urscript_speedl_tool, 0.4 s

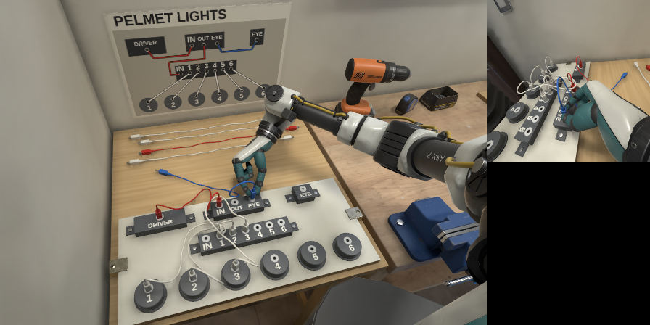R 47 612 454, 14 65 -75, -98 -4 -21, 0, tips 14 36 124, 17 56 125, 7 45 63, -10 43 56, -22 42 51. Base. Camera 677, 3 74 67, 100 -4 0

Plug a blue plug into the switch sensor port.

speedl(in_tool([-0.012, -0.003, 0.013, 0.00, 0.00, 0.00]), a=5)
rq_move(255)
set_thumb([0.000, 0.000, 0.000])
set_index([0.000, 0.000, 0.000])
set_middle([0.000, 0.000, 0.000])
set_ring([0.000, 0.000, 0.000])
set_little([0.000, 0.000, 0.000])
set_base([0.000, 0.000, 0.000])
